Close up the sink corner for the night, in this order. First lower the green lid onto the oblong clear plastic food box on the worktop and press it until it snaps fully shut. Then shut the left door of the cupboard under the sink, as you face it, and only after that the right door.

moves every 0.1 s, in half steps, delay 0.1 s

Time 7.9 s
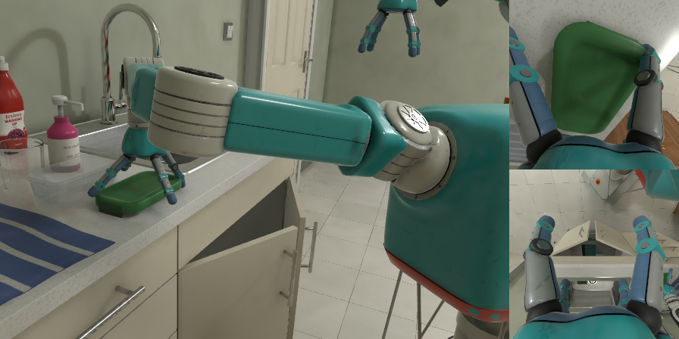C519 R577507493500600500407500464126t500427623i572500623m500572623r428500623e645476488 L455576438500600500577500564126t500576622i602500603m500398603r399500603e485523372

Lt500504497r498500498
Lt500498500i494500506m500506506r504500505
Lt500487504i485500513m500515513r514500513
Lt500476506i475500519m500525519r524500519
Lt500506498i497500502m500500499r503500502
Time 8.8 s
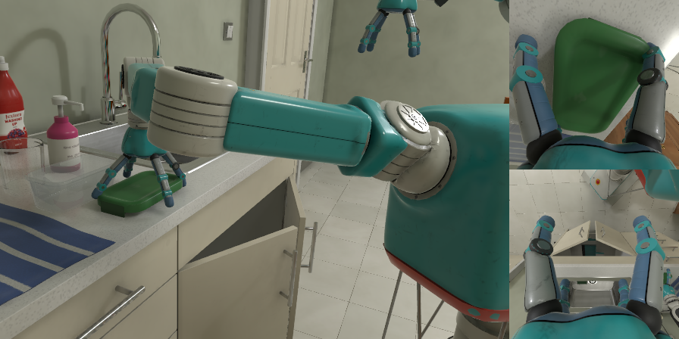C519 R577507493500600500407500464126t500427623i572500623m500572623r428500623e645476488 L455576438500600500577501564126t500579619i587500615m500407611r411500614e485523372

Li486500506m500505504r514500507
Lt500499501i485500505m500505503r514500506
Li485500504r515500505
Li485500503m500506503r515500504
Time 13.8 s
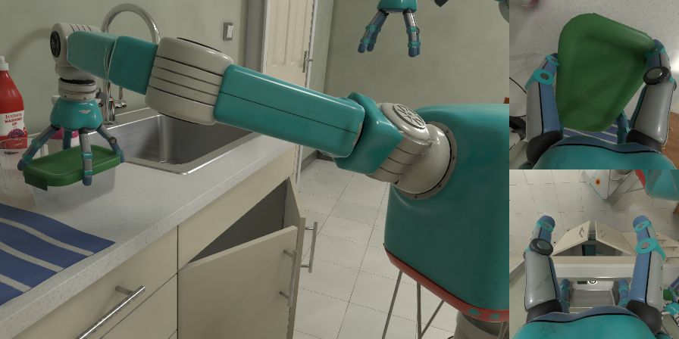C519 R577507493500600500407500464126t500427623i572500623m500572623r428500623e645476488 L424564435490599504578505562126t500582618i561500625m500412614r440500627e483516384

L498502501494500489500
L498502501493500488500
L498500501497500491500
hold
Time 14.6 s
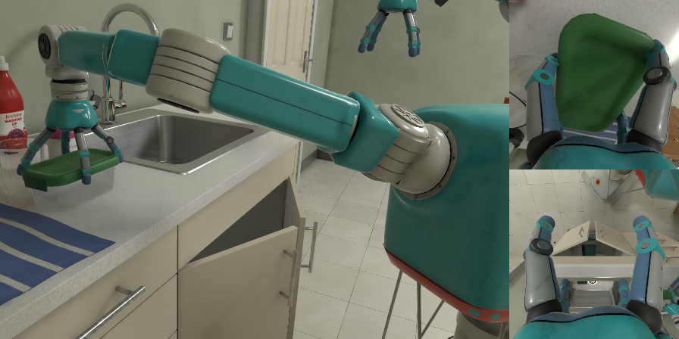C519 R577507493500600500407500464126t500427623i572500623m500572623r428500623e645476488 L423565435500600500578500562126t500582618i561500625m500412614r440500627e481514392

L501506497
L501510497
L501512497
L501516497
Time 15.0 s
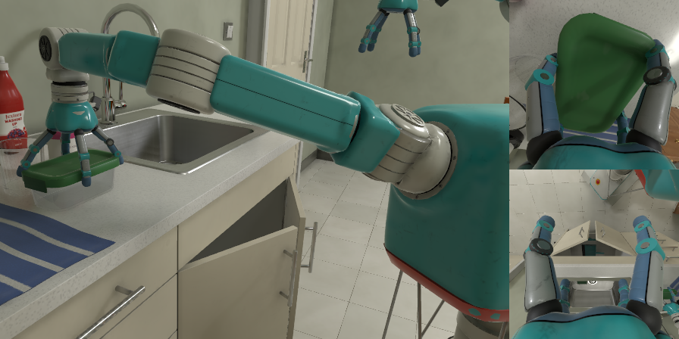C519 R577507493500600500407500464126t500427623i572500623m500572623r428500623e645476488 L423566435499600500578500562126t500582618i561500625m500411614r441500627e481514392

R498498501 L499518498
hold
hold
L499508498m500507504
L499502498m500508505
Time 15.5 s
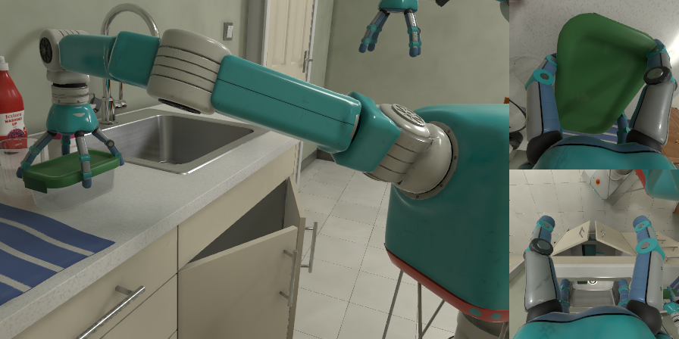C519 R577507493500600500407500464126t500427623i572500623m500572623r428500623e645476488 L423566435499600500578500562126t500583617i561500625m500410613r441500627e481515392

L499498498
L501494497
L501490497
L501488497
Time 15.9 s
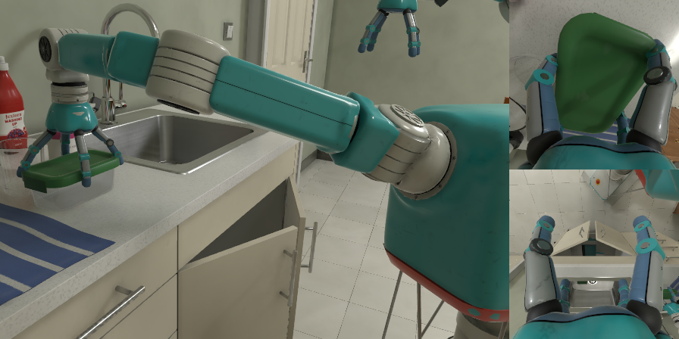C519 R577507493500600500407500464126t500427623i572500623m500572623r428500623e645476488 L423566435500600500578500562126t500582617i561500625m500412613r441500627e481515391

L500486500
L500488500
hold
hold
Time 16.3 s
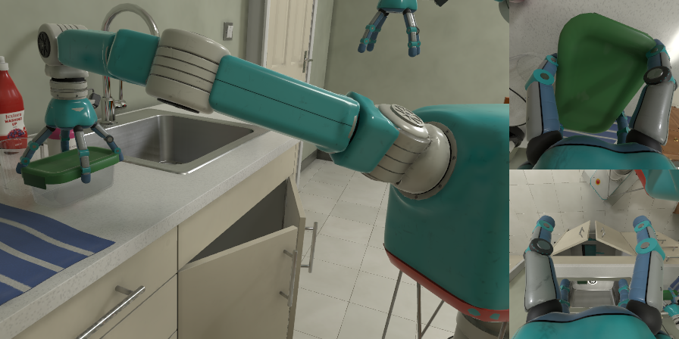C519 R577507493500600500407500464126t500427623i572500623m500572623r428500623e645476488 L423564435500600500578500562126t500583617i561500625m500412614r441500627e481514392

hold
L501502497
L502506499
L502506499
L500504500
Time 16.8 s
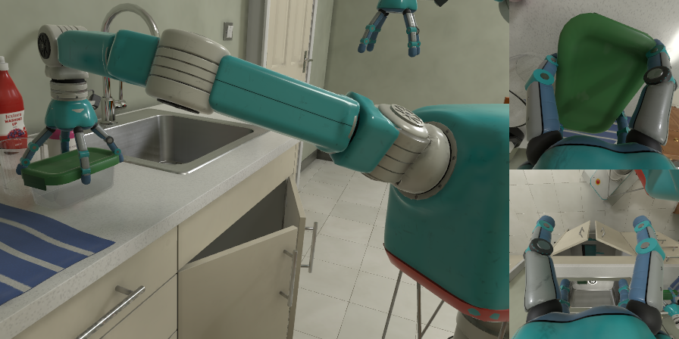C519 R577507493500600500407500464126t500427623i572500623m500572623r428500623e645476488 L423565435500600500578500562126t500583617i561500625m500412614r441500627e481514392

hold
L501498497
hold
hold
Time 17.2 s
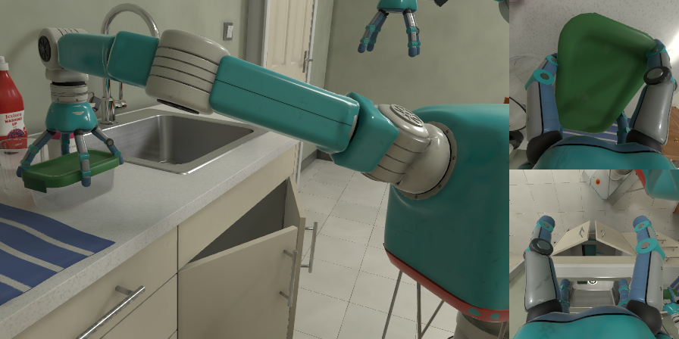C519 R577507493500600500407500464126t500427623i572500623m500572623r428500623e645476488 L423566435500600500578500562126t500583617i561500625m500412614r441500627e481515392

Lt500498501i489500501m500505503r510500501
Lt500499500i496500501m500502501r503500501
Lt500501500i501500500m500499499r499500500
Lt500502499i502500500m500498498r498500500
Lt500503498i503500500m500497497r497500500
Lt500504498i504500501m500495497r496500500
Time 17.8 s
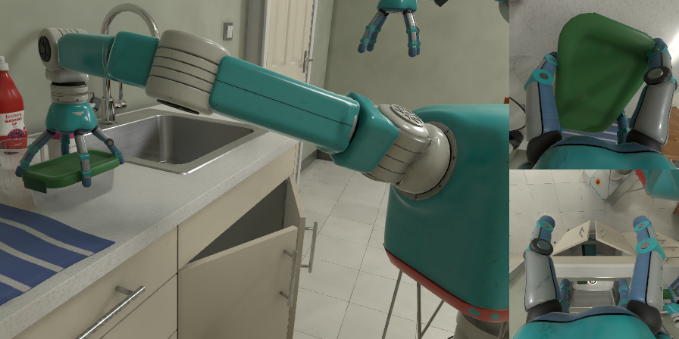C519 R577507493500600500407500464126t500427623i572500623m500572623r428500623e645476488 L423566435500600500578500562126t500584616i563500625m500410612r438500626e481515391

Lt500507495i520500492m500489492r480500491
Lt500511490i528500485m500486488r473500486
Lt500516486i530500480r467500478
Lt500514487i525500479r473500479
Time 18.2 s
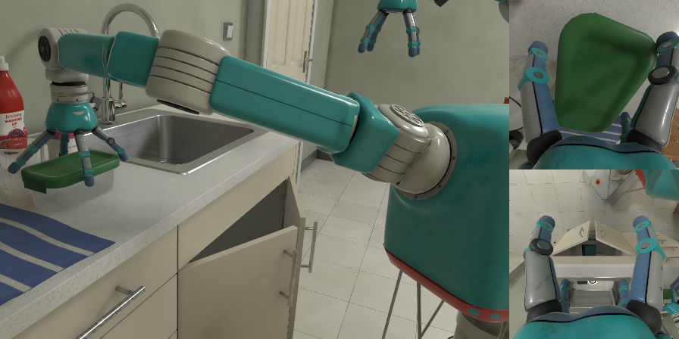C519 R577507493500600500407500464126t500427623i572500623m500572623r428500623e645476488 L423566435500600500578500562126t500594609i585500617m500398603r417500618e481515391

L500496500t500508493
L500484500
L502470499r497500497
L504456499
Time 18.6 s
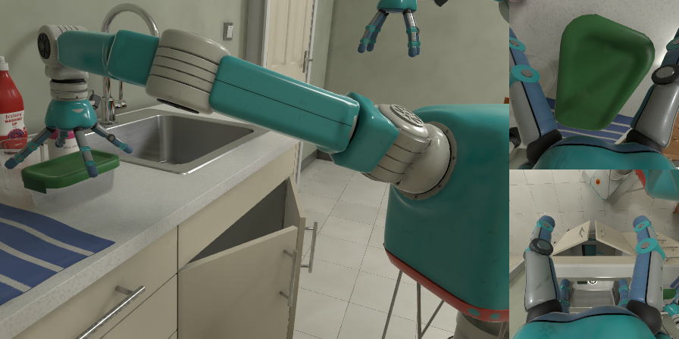C519 R577507493500600500407500464126t500427623i572500623m500572623r428500623e645476488 L423564435500600500578500562126t500603601i602500602m500396600r397500601e481514392

L507448495
L520448490
L531454486
L530464484
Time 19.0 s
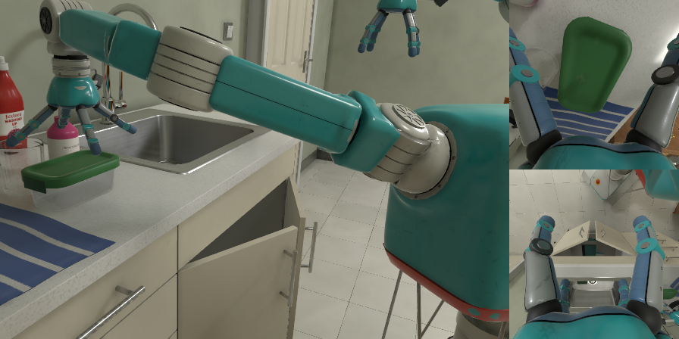C519 R577507493500600500407500464126t500427623i572500623m500572623r428500623e645476488 L426554434500600500578500562126t500604600i602500602m500396600r396500600e482513390

L521476488
L511488496
hold
hold
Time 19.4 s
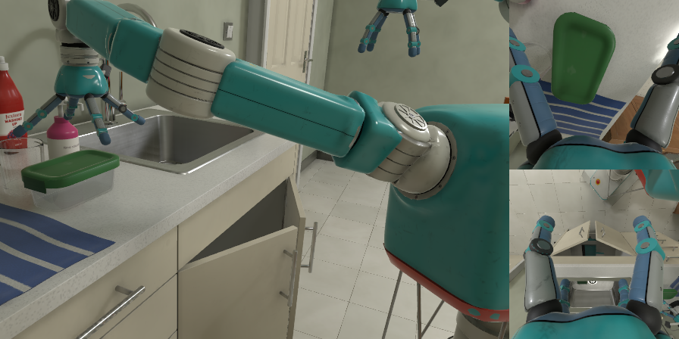C519 R577507493500600500407500464126t500427623i572500623m500572623r428500623e645476488 L430550432500600500578500562126t500605600i602500602m500396600r396500600e483514386

hold
L516498503t500494506i495500505m500508508r508500508
L537500508501502502500t500488510i491500508m500512511r512500511
L560500512t500490508i492500506m500510508r510500508
L576502516501502502500t500497501i497500502m500503502r503500502
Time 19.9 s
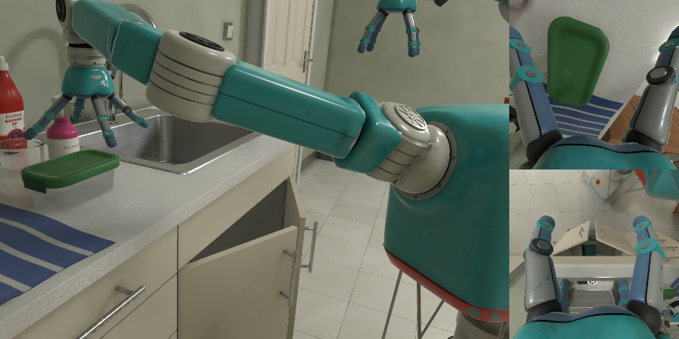C519 R577507493500600500407500464126t500427623i572500623m500572623r428500623e645476488 L434550433499600500579501562126t500597608i596500608m500403608r403500608e483515383

L591504520501502502500t500504494i501500498r499500497
L599504521501502502500t500502496i507500493m500492493r492500493e506524470
L602504522499502503500t500495503i514500486m500485486r486500486e503524480
L603504524501502504500t500488509i514500486
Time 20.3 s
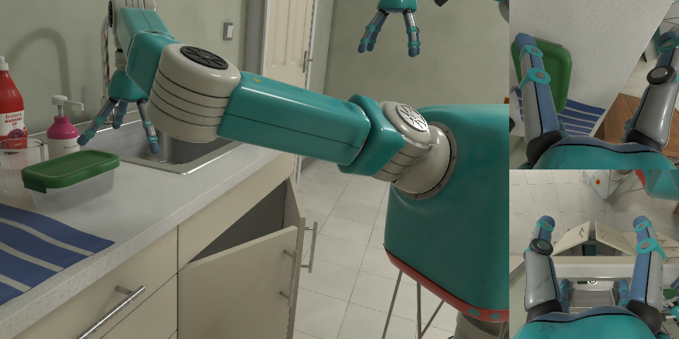C519 R577507493500600500407500464126t500427623i572500623m500572623r428500623e645476488 L450551437497600500579502561126t500592610i590500614m500410614r409500613e485519375

L602504522501502502500t500488509
L602504522501504502500t500487508
L601504524501504502500t500488506
L602508526501502502500t500490504
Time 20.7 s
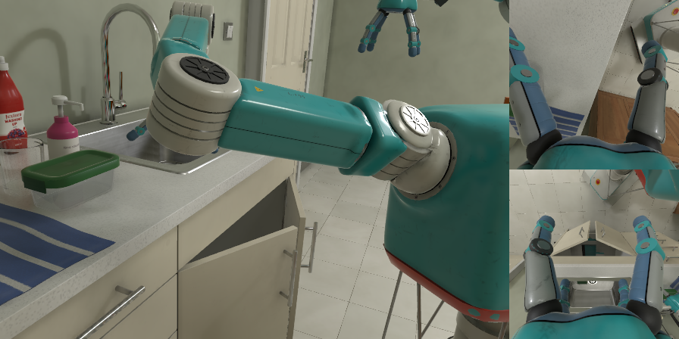C519 R577507493500600500407500464126t500427623i572500623m500572623r428500623e645476488 L475553442494600500581505559126t500579620i603500602m500397602r396500601e486521373

L598514528501502502500t500492502
L595522531499504503500t500495500
L592530536500506504500
L587538540501506508500t500501499
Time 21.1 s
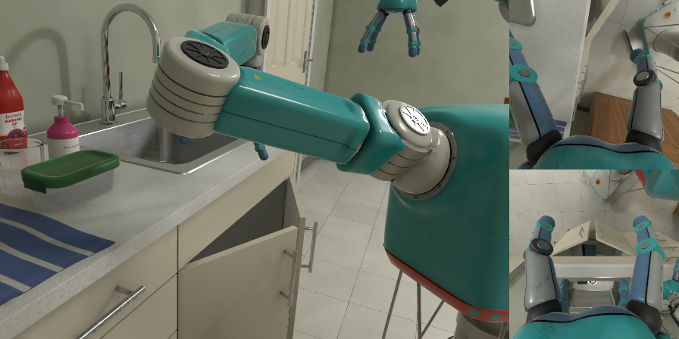C519 R577507493500600500407500464126t500427623i572500623m500572623r428500623e645476488 L497556449491600500582507557126t500567624i603500601m500397602r396500600e484516379

L581546540502508510500t500503500e499450579
L575552542502508510500
L572554546502508510500t500505499i501500499m500499498r500500501
L569560547502510510500t500505498i495500505m500504504r506500506
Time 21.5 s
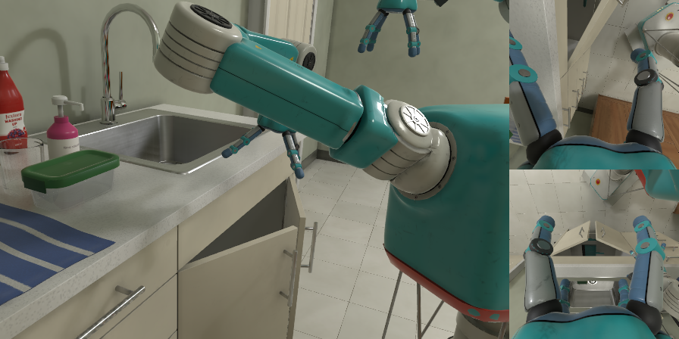C519 R577507493500600500407500464126t500427623i572500623m500572623r428500623e645476488 L514567458483599501584514552126t500569623i603500601m500397602r396500600e484505397

L560568542502510510500t500507497i498500502m500501501r503500503
L552576536502510512500t500497501i489500509m500508506r510500508e532490631
L539584524502512516500i487500509m500505504r513500509e537506627
L524590512501516521500t500495502i487500509m500504503r513500509e536526619
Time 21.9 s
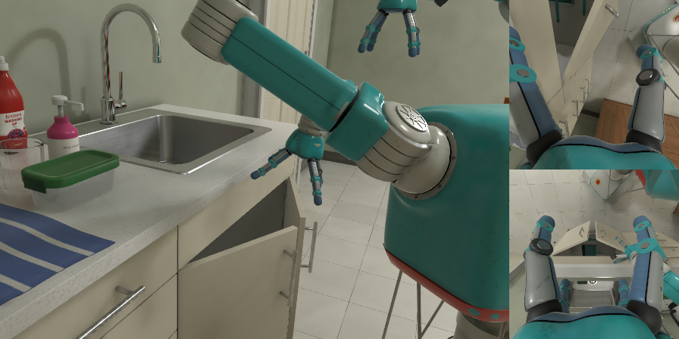C519 R577507493500600500407500464126t500427623i572500623m500572623r428500623e645476488 L528582468475597503586521546126t500575621i598500606m500403607r403500607e490499426

L506592500502520523500i488500509m500500499r512500508e542534608
L492594490503520525500i488500508m500498497r512500508e551538603
L480594482503520526500t500510496i487500508m500486486r512500508e540558592
L472592476502520527500t500511495i486500506r512500506e527582578
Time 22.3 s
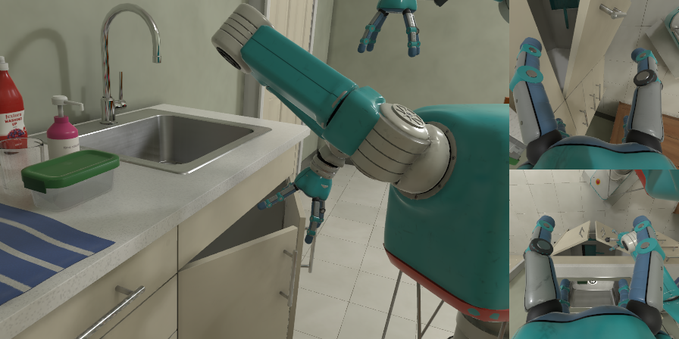C519 R577507493500600500407500464126t500427623i572500623m500572623r428500623e645476488 L529603468459591508586536535126t500570623i583500617m500410614r418500617e499506451

L467592474501520525500i487500503r513500503e520604561
Re501502502 L469592475503520525500t500504498i489500501m500493492r513500501e503622537
L472582481502518523500i487500500r512500500e494622517
L470568488501514519500i488500500r511500500e489598500
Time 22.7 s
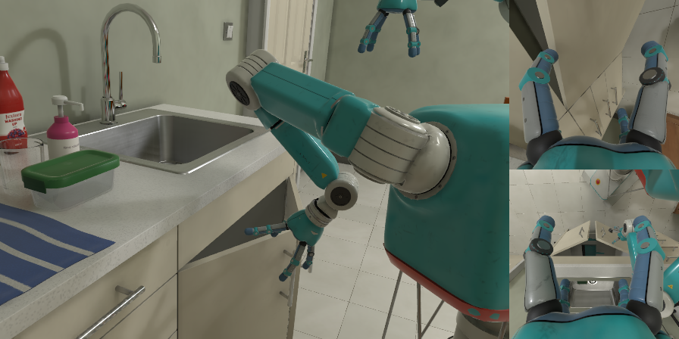C519 R577507493500600500407500464126t500427623i572500623m500572623r428500623e645476488 L522624464444581516582552523126t500580618i566500623m500399604r434500623e504528464

L468542506500508513500i488500500r512500500e485554488
L468518523502504506500i489500500r512500500e475516477
L468506533t500489505i487500501m500505506r512500501e470500471
L468500540500498500500t500495503i497500500m500499499r502500500e477486479
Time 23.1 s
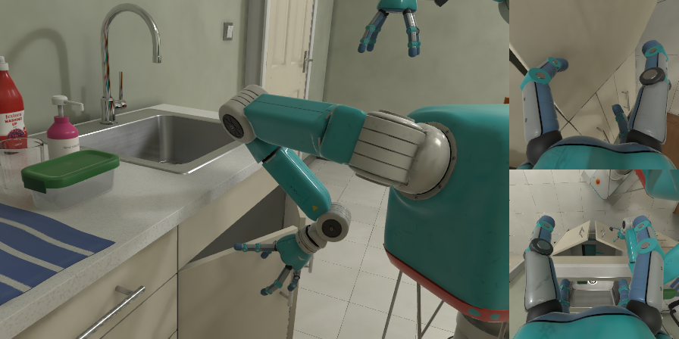C519 R577507493500600500407500464126t500427623i572500623m500572623r428500623e645477488 L515635465437575521578560518126t500581618i552500623m500398603r448500623e500542462

L468498542500494500500t500489504i499500500m500507506r501500500
L472498546500492500500t500489502m500510507
L477498547500492500500t500486501m500511508
L481500546500492500500t500489500m500510507
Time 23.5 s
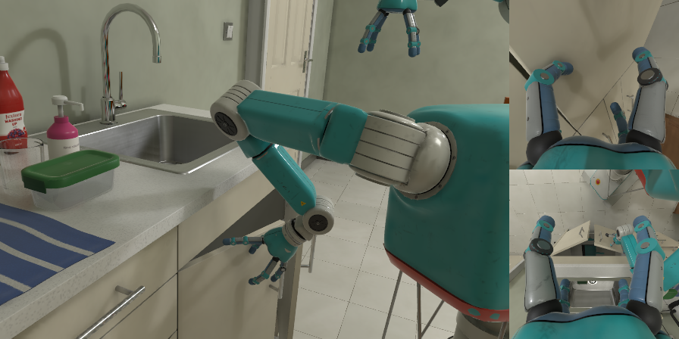C519 R577507493500600500407500464126t500427623i572500623m500572623r428500623e645476488 L509635474436575519577561520126t500569623i547500623m500405609r452500623e497539459

L483502547502494499500t500491500m500510507
L485502546502496499500t500493500m500509506
L487502541500496500500t500493500m500514508
L491502533500496500500t500494500m500514506
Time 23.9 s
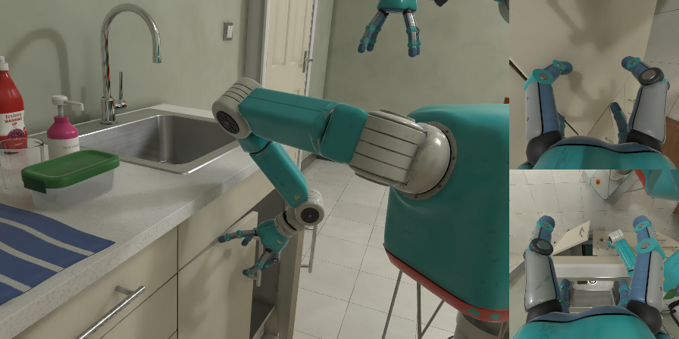C519 R577507493500600500407500464126t500427623i572500623m500572623r428500623e645476488 L504636485436575516576560524125t500555624i547500623m500417617r452500623e498538460

L495500517t500495500m500514504
Lt500496500
Lt500502500m500511504
Lt500503500m500508504
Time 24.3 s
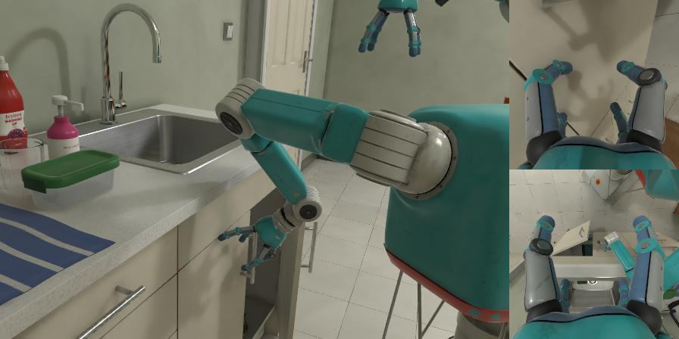C519 R577507493500600500407500464126t500427623i572500623m500572623r428500623e645476488 L503636488434574514575561527114t500549624i547500623m500422619r452500623e499539462

Lt500502500
hold
Lt500499500m500510504
hold
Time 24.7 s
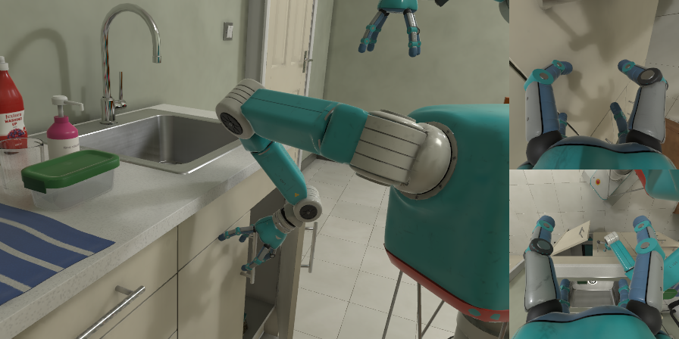C519 R577507493500600500407500464126t500427623i572500623m500572623r428500623e645477488 L504636489434574514574561527116t500551624i547500623m500422620r452500623e499539462

hold
Lt500504500
hold
Lt500504500
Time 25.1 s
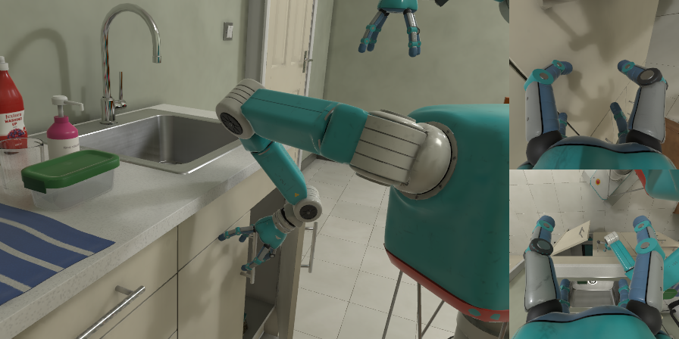C519 R577507493500600500407500464126t500427623i572500623m500572623r428500623e645476488 L503636489434574514574561527116t500551624i547500623m500422620r452500623e499539462

L497502503t500497500i492500500m500505503r508500500
Lt500485499i477500496m500522507r523500496
Lt500474497i465500490m500539508r535500490
Lt500474494i468500488m500547507r532500488
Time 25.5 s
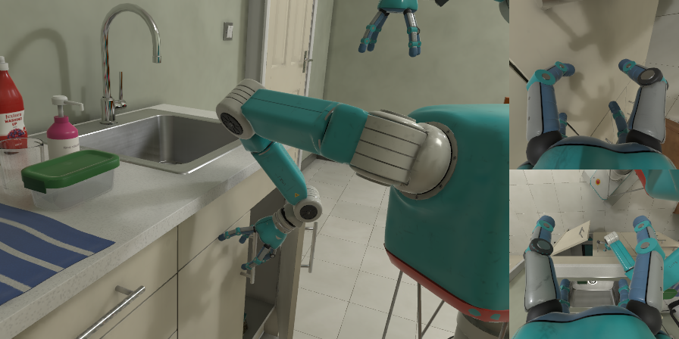C519 R577507493500600500407500464126t500427623i572500623m500572623r428500623e645476488 L503636489434574514574561527114t500549624i539500623m500422620r460500623e499539462

Lt500481495i482500493m500549507r519500493
Lt500517502i531500507m500527502r470500507
Li536500510m500531500
Lm500536497
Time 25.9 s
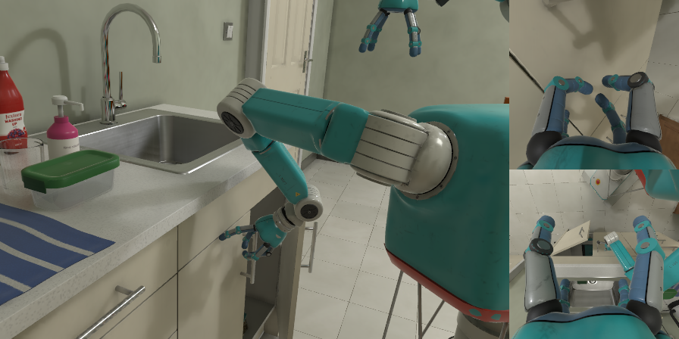C519 R577506493500600500407500464126t500427623i572500623m500572623r428500623e645476488 L503635489432573514573563527087t500528620i517500617m500428622r484500617e500539462

Lm500521498
Lm500501500
L506492498m500493502
L516486503501500497500
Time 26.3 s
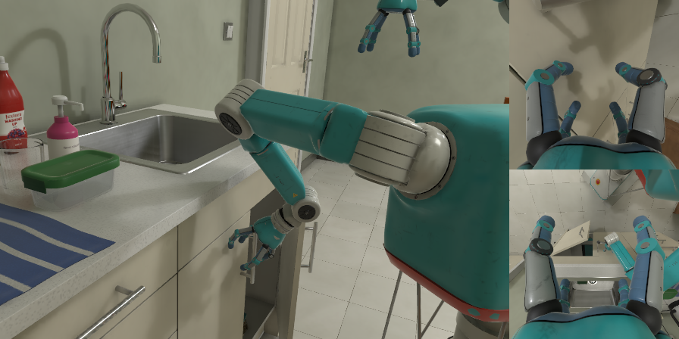C519 R577507493500600500407500464126t500427623i572500623m500572623r428500623e645477488 L503637489435575514575561526075t500547623i547500623m500459621r454500623e499539461

L533478509503500497500r499500500
L553464517505500496500
L570454521505500496500e531476527
L579450524506500493500e536470529
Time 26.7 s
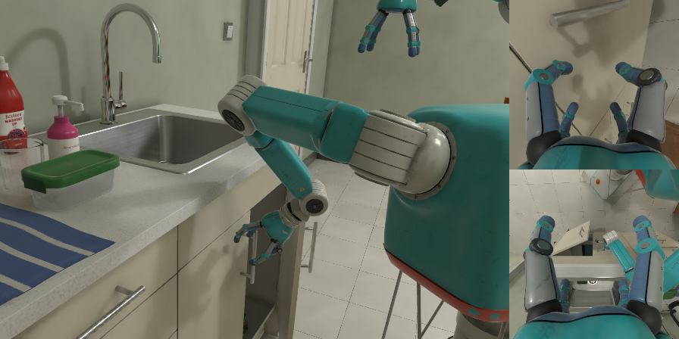C519 R577507493500600500407500464126t500427623i572500623m500572623r428500623e645476488 L510632491437576516577558527081t500547623i547500623m500453623r453500623e501536463

L584446526506500493500
L584444526507500495500
L585446528507500495500
L585452534506500493500
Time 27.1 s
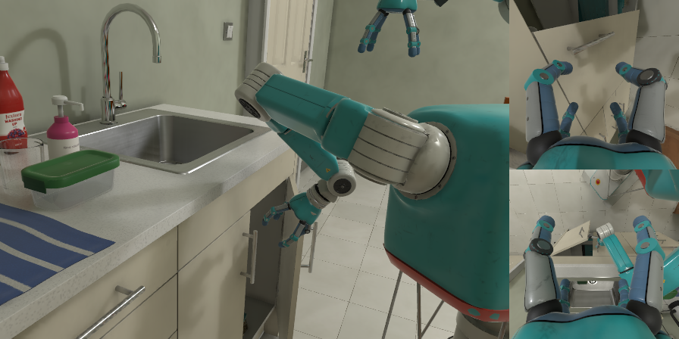C519 R577507493500600500407500464126t500427623i572500623m500572623r428500623e645477488 L528621497440578520579554529081t500547623i547500623m500453623r453500623e510530469

L584458543508498493500
L580466556513498489500
L573478565516500486500
L566490574519500482500
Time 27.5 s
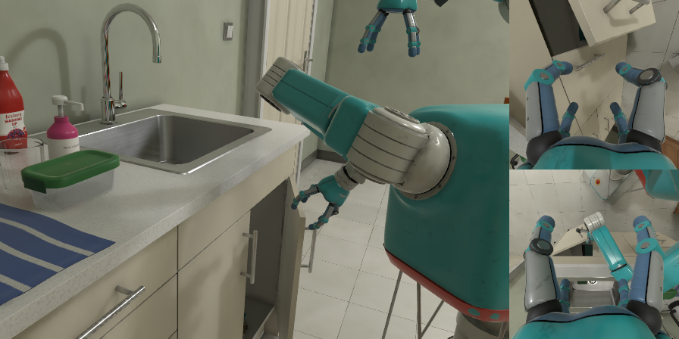C519 R577507493500600500407500464126t500427623i572500623m500572623r428500623e645477488 L547612507445580524582546533081t500547623i547500623m500453623r453500623e520528475

L562500581521500482500
L555510584521500482500
L547518587521500482500
L536530587523500481500
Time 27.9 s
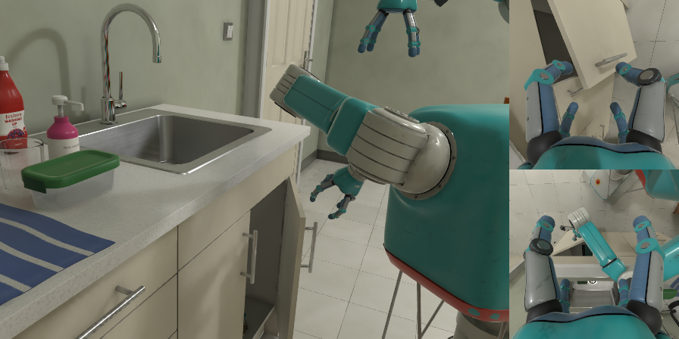C519 R577507493500600500407500464126t500427623i572500623m500572623r428500623e645477488 L561613525456582536587530539081t500547623i547500623m500453623r453500623e527532479

L526544582523502481500e525550510
L512558579523502481500e519558506
L499562573523500481500e513564501
L489558557520500484500
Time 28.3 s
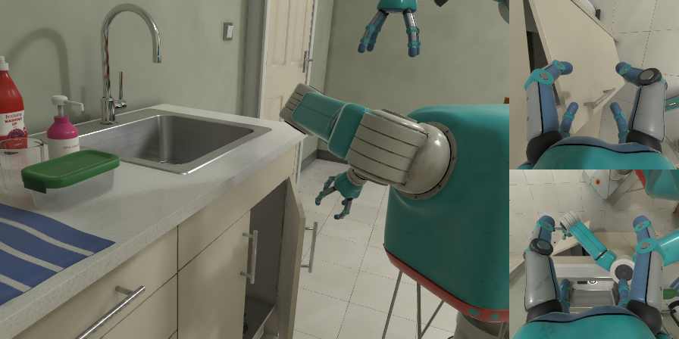C519 R577507493500600500407500464126t500427623i572500623m500572623r428500623e645477488 L567622544467581549590510543081t500547623i547500623m500453623r453500623e533543481

L477544543515502488500
L464526524508502493500
L452510509
L449500500502500499500
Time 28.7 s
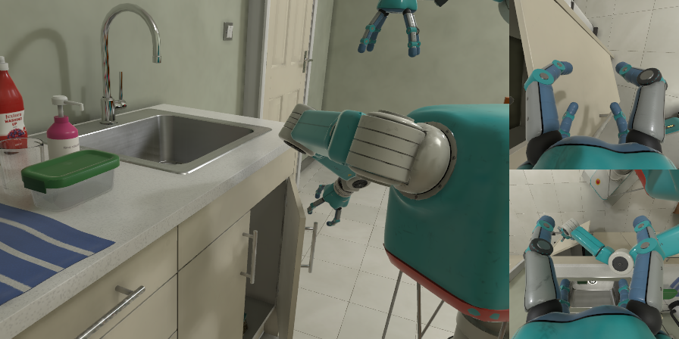C519 R577507493500600500407500464126t500427623i572500623m500572623r428500623e645477488 L562632554475578557590498543081t500547623i547500623m500453623r453500623e532552480

L447496496
L444496497500498500500m500498500
L448496498500498500500m500498500
L450496497500498500500m500499500
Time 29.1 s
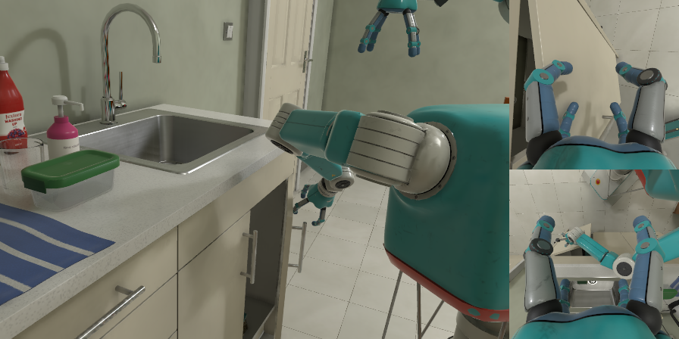C519 R577507493500600500407500464126t500427623i572500623m500572623r428500623e645477488 L551632554475578558590497544081t500547623i547500623m500453623r453500623e525551477

L449498495500498500500
L449500494
L450502493500498500500
L459504492
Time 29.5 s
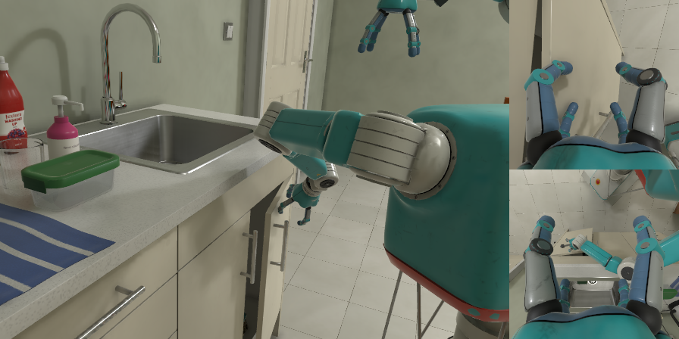C519 R577507493500600500407500464126t500427623i572500623m500572623r428500623e645477488 L540633554474578557589497545082t500547623i547500623m500453623r453500623e518551474

L470502494
L486500497
L495498498
hold
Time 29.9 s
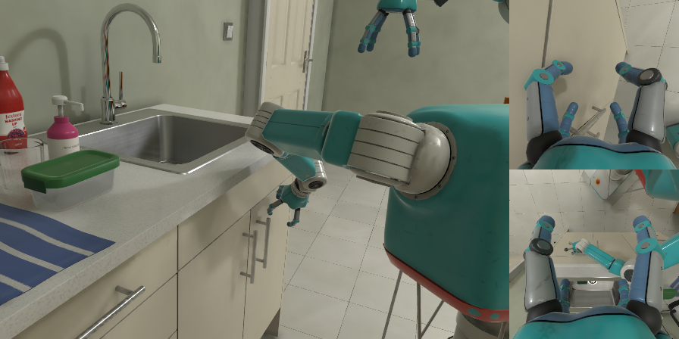C519 R577507493500600500407500464126t500427623i572500623m500572623r428500623e645477488 L533634553474578557589497545082t500547623i547500623m500453623r453500623e514551472

hold
L514496493t500506500i506500500m500494500r494500500
L528496483t500514500i514500500m500486500r486500500e509494507
L545492473t500521500i522500500m500479500r479500500
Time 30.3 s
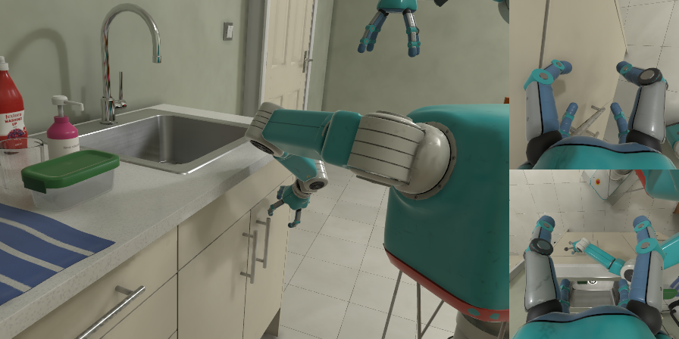C519 R577507493500600500407500464126t500427623i572500623m500572623r428500623e645477488 L535634552474578557589497546088t500551623i550500623m500450623r450500623e514551472

L558486461m500482500r482500500
L565474450t500509500
L563464445t500505500
L556462445t500502500i501500500
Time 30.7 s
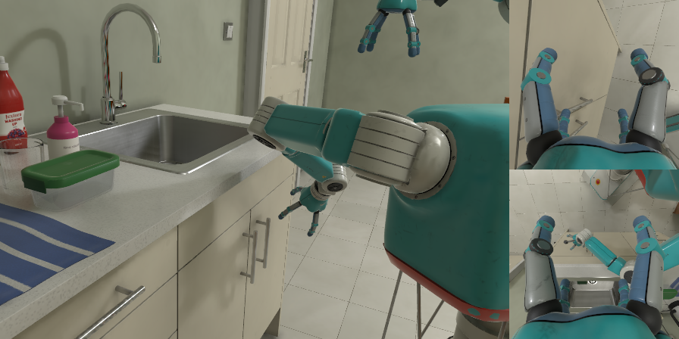C519 R577507493500600500407500464126t500427623i572500623m500572623r428500623e645476488 L547630543474578557589497545126t500570623i570500623m500429623r430500623e516548473

L548466452
L536474465t500499500
L524482478
L511490490
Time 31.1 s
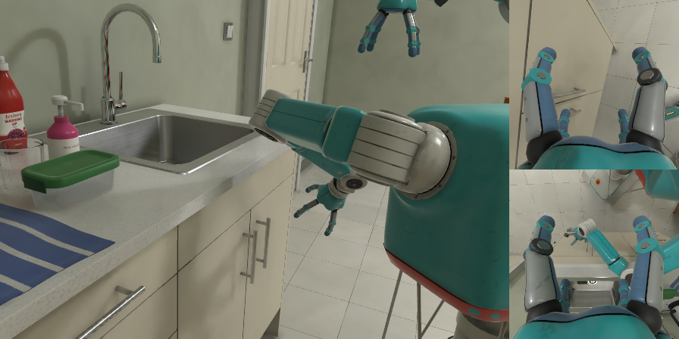C519 R577507493500600500407500464126t500427623i572500623m500572623r428500623e645476488 L556624534474578557589497545126t500571623i571500623m500429623r429500623e516544474

L502496495
hold
hold
hold
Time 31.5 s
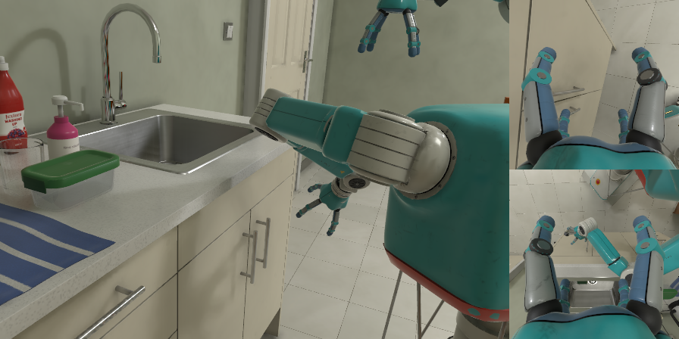C519 R577507493500600500407500464126t500427623i572500623m500572623r428500623e645476488 L557624533474578557589497545126t500571623i571500623m500429623r429500623e516544474

hold
hold
hold
hold
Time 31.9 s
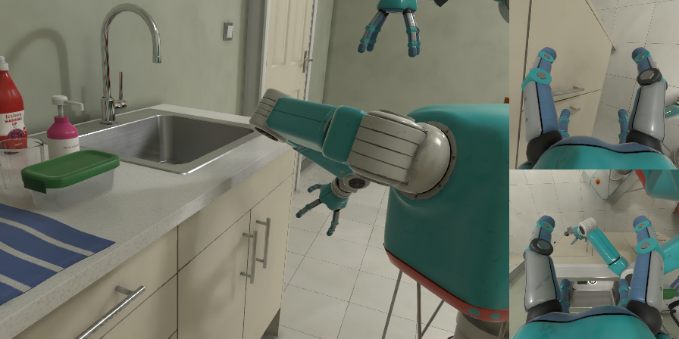C519 R577507493500600500407500464126t500427623i572500623m500572623r428500623e645476488 L557624533474578557589497545126t500571623i571500623m500429623r429500623e516544474

done
